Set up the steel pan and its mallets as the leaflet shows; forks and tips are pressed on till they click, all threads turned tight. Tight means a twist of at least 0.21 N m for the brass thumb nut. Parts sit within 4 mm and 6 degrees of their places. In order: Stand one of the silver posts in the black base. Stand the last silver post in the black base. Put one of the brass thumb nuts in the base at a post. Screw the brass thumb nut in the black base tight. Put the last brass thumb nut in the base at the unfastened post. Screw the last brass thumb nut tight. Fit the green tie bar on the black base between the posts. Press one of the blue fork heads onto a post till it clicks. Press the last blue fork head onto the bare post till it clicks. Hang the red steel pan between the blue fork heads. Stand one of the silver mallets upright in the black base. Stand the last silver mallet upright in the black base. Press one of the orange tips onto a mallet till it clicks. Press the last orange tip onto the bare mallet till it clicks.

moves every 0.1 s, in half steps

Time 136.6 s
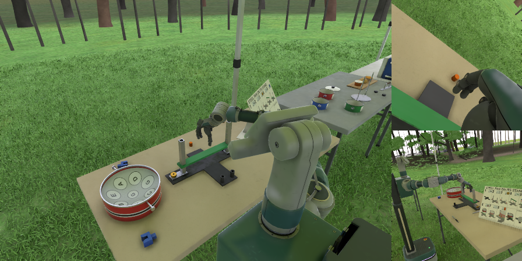C531 R507666504500600501443499582068t515505625i524588626m506588625r490541566l478539560e591614439

B517493534
B526491551
B532489563
B536488568
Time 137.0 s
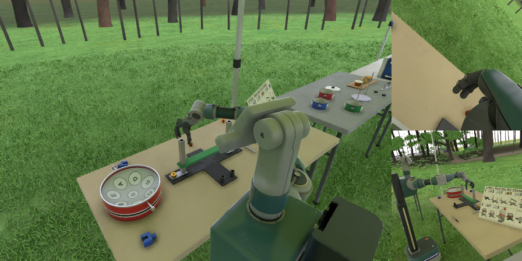C531 R475667507500600501432500573068t515505625i524588626m506588625r490541566l478539560e572614454

B535488568
B532490562
B526492551
B518494536
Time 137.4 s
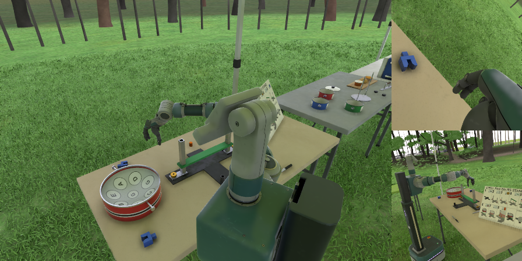C531 R439667505501600501420500560068t515505625i524588626m506588625r490541566l478539560e542613469

B508497518
hold
hold
hold
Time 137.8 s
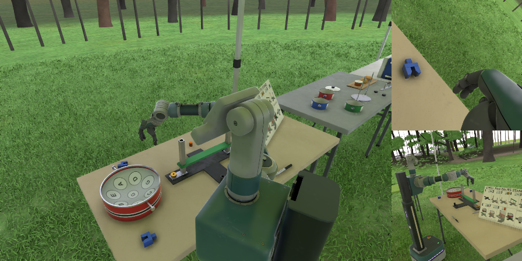C531 R437666504500600501419499559068t515505625i524588626m506588625r490541566l478539560e537613471

hold
hold
hold
hold
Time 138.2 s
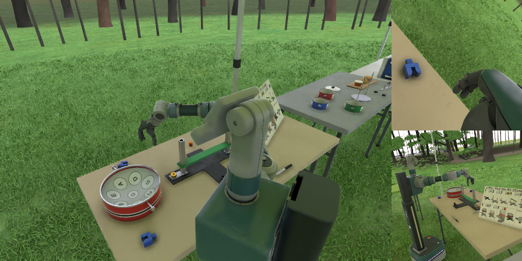C531 R436667504500600501419500559068t515505625i524588626m506588625r490541566l478539560e536614471

R503496497
hold
hold
R468516490495520505500
R432532483492540508500
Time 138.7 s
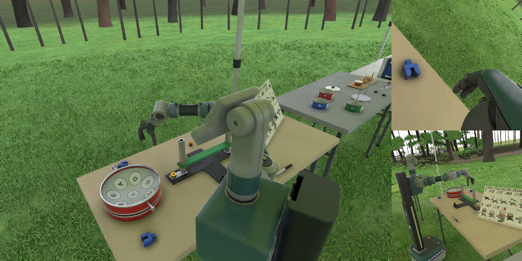C531 R434667504499600500422499563068t515505625i524588626m506588625r490541566l478539560e535614471

R409546475489552512500
R405546474490558514500
R404548474490562516500
R405548474492560516500e384526454
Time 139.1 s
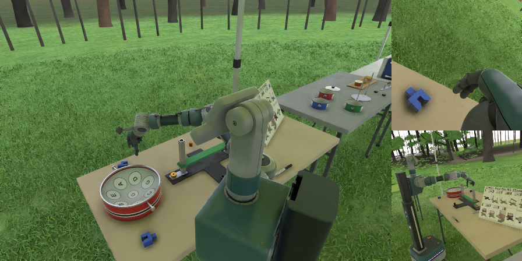C531 R413677499488599493453500588068t515505625i524588626m506588625r490541566l478539560e513618466

R431554478497544514500
R460552486499526510500
R487534495
R497510497
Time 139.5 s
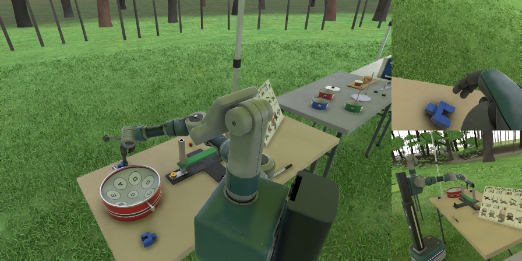C531 R403688496480598494474500596068t515505625i524588626m506588625r490541566l478539560e500623460

hold
R501498496500500500500
R500500498t500502500i500499500m500497500
R498516501t500504500i500497500m500495500
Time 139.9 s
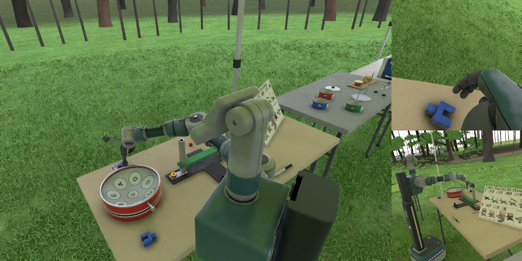C531 R403688496480598494474500597068t515505625i524588626m506588625r490541566l478539560e500624460

R492534506
R493544504t500504500i500497500m500495500
R496540501t500504500i500497500m500495500
R502528499t500504500i500497500m500495500
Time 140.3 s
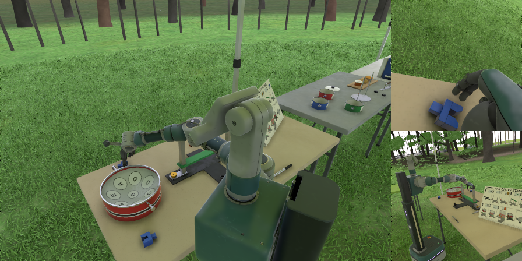C531 R401696498480598494474500597058t515510625i524584626m506581625r490541566l478539560e497629458

R503516497t500504500i500496500m500495500
R501508496t500504500i500496500m500495500
Rt500504500i500496500m500495500
Rt500504500i500495500m500495500
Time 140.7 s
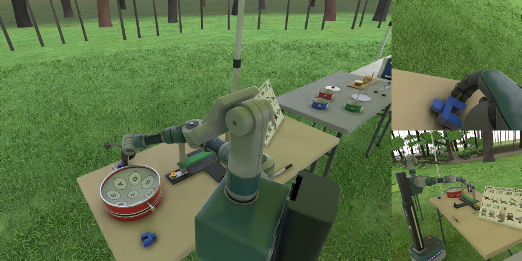C531 R401699498480598494474500597048t515515625i524580626m506575625r490541566l478539560e497630458

Rt500504500i500495500m500495500
Rt500504500i500494500m500495500
Rt500504500i500494500m500495500
Rt500505500i500493500m500495500
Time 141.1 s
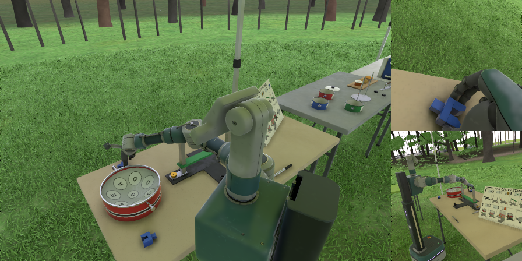C531 R401699498480598494474500597038t515519625i524573626m506570625r490541566l478539560e497630458

Rt500500499i500493500m501500500
Ri500493500
Rt500509499i500496499m500496499
Rt502524495i499492497m499489496r500500497l501500498
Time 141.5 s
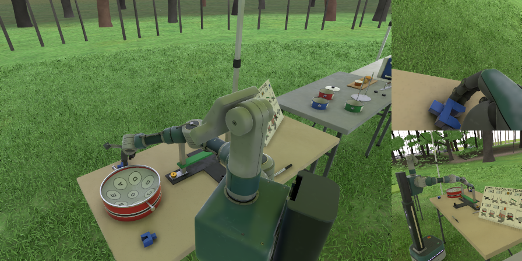C531 R401699498480598494474500597036t515518624i524568626m507569625r490541566l478539560e497630458

Rt504536490i498486495m499484494
Rt504536488i497483494m499484493l501500497
Rm499483493r500500497l501500497
R502490499i498482494
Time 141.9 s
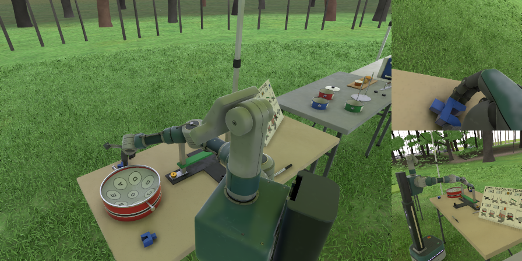C531 R401699498480598494474500597032t515521624i523569625m506568625r490540563l479539557e497630458

R500454498501500496500r500500497l500500498e496474499
R500410498501500494500r500500497l500500498e500452502
R497374495502498490500
R499358496504496484500r499501497l500501498
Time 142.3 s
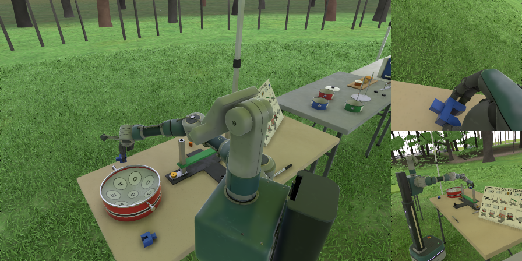C531 R401683498484599495474500596032t515521624i524568625m506568625r491540559l479539554e497622458

R502354499507494481500
R510354501508494477500e475430475
R530360503507494473500r500501498l500501498e484426475
R548366506510492469500
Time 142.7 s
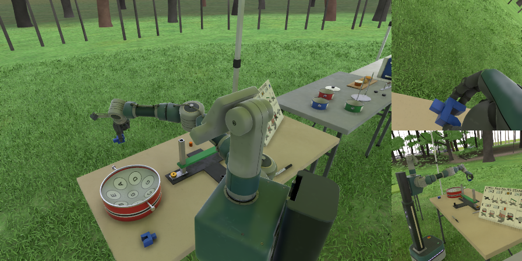C531 R404653499500600499469501595032t515521624i524568625m506568625r490541557l478541552e494606455

R577388513511490464500
R602412520514490462500r500502499l500501499
R622446523514492460500
R632472523514490462500e581474537
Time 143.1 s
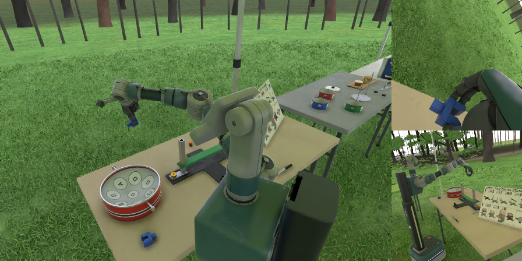C531 R425634503526596509463501593032t515521624i524568625m506568625r490543555l478542551e503596458

R636492524514490462500e592482536
R638500525516490463500e595492534
R638502525516492463500e596498528
R638502525515492465500e599504525
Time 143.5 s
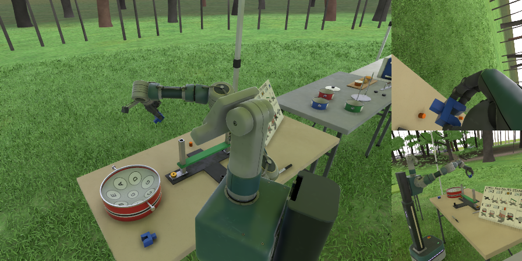C531 R455633509549585521457502590032t515521624i524568625m506568625r490543555l478542550e524593465

R638502525515492465500e602510520
R638504525517490465500e603518516
R639504523517490465500e609522509
R639502523517490465500
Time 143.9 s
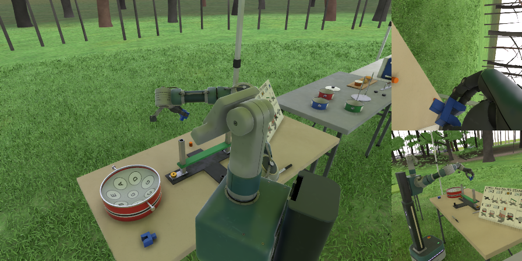C531 R484633515566567535451503587032t515521624i524568625m506568625r490543555l478542550e547596468

R639502523519492466500
R638504525519492466500e617576494
R636504524520490468500e619600485
R638504525520490468500
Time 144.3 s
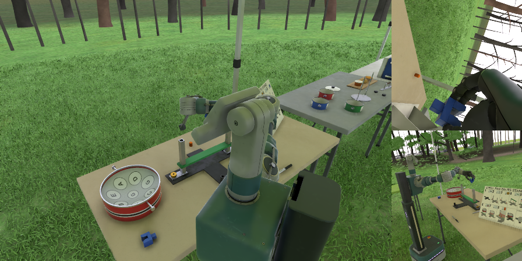C531 R514634521576544547446503584032t515521624i524568625m506568625r490543555l478542550e571611466

R633504521520492468500
R619506520520492470500
R576524511516494477500
R532542502509498488500
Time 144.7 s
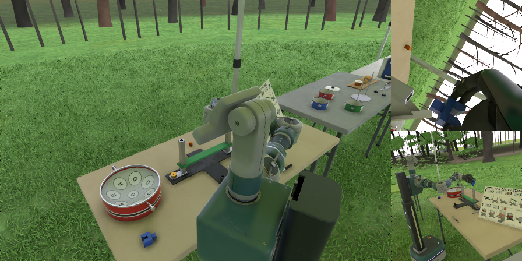C531 R538636525580522556442504581032t515521624i524568625m506568625r490543555l478542550e591628457

R504534499
R500512500500500498500
R500500498
hold
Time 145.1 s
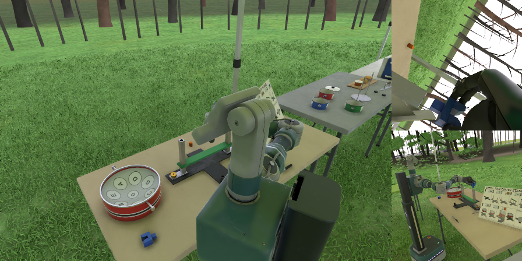C531 R539640525580519557442504581032t515521624i524568625m506568625r490543555l478542550e592629456

hold
hold
R501502496500502502500
R501504494499502504500
R501508494
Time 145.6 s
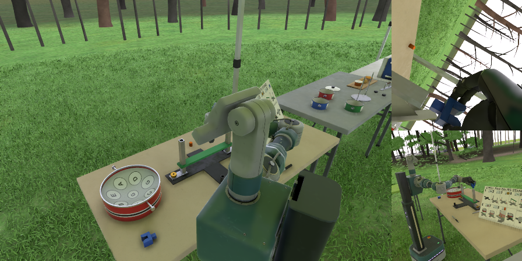C531 R539641525581520556443504582032t515521624i524568625m506568625r490543555l478542550e592629456

R501510496
R500510498
R500510498
R501512496
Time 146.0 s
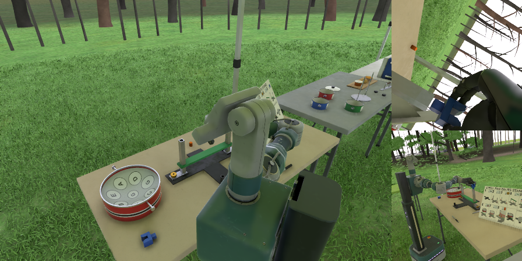C531 R539644525581520556443504582032t515521624i524568625m506568625r490543555l478542550e592629456

R501512496
hold
hold
hold
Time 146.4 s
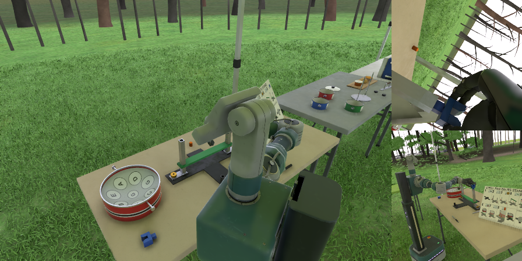C531 R539645525581520556443504582032t515521624i524568625m506568625r490543555l478542550e592629456

R500482498
R500466498
R501472496
R501488496
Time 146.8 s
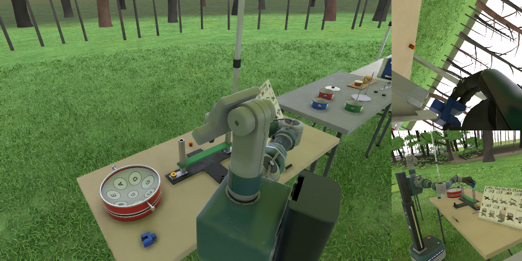C531 R539641525580521556443504582032t515521624i524568625m506568625r490543555l478542550e592629456

hold
hold
R499504498500504502500
R499512496500506502500
R499514498
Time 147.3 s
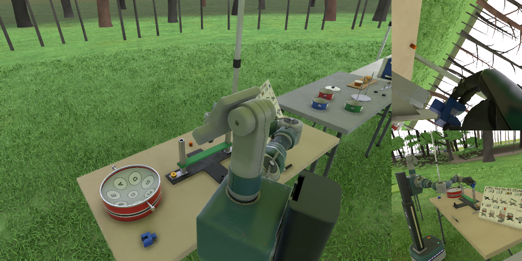C531 R539642525582522554444503583032t515521624i524568625m506568625r490543555l478542550e591628457

R501512496
R501510496
R501510496
R499512498
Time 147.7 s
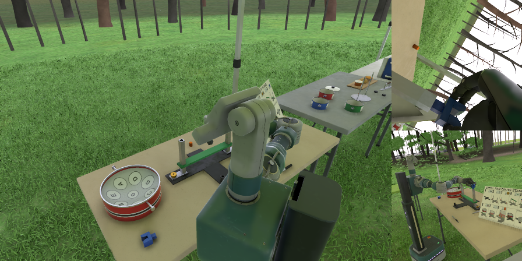C531 R539644525582521553445503583032t515521624i524568625m506568625r490543555l478542550e591628457

R499512498
hold
hold
hold
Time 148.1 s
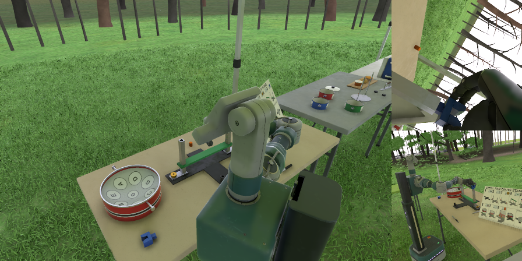C531 R539646525582521553445504583032t515521624i524568625m506568625r490543555l478542550e591628457

R499508496502500500500t505544481i496476491m500478490
R500516494506500501500t505546480i496475491m500477490
R499522496t506546479m499477489
R499522496506498501500m498477490
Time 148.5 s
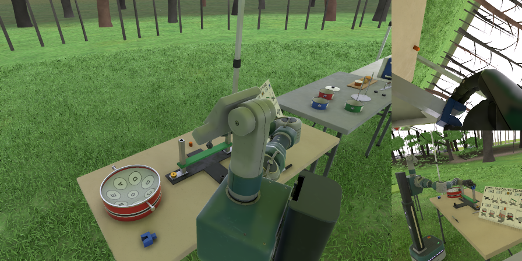C531 R538649525582520554445500583032t512521624i522568625m507568625r490543555l478542550e591627457

R501526496503500503500
R501530496501500502500
R503532497498500501500e501492502
R503534497498500501500
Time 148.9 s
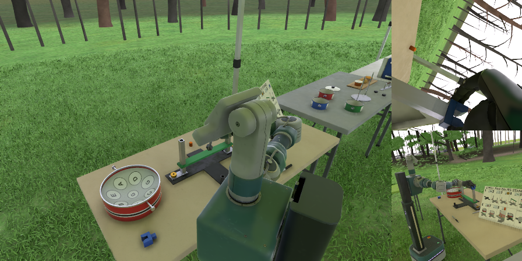C531 R539650525581519556444495583031t508522624i521568625m508568625r490543555l478542550e591626457

hold
R501528496492500498500
R500516498489500495500
R500502498487500495500
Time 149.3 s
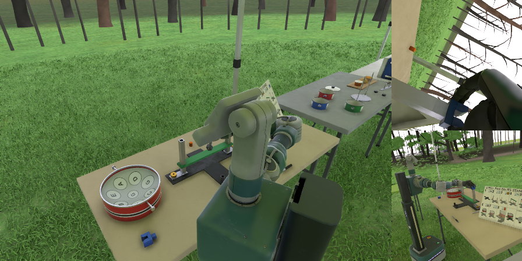C531 R539650525581520556444496583031t508522624i521567625m509568625r490543555l478542550e591626457

R500492498487502495500
R499486498
R499488498495500497500t508546479i499477491m496477490
R499490496
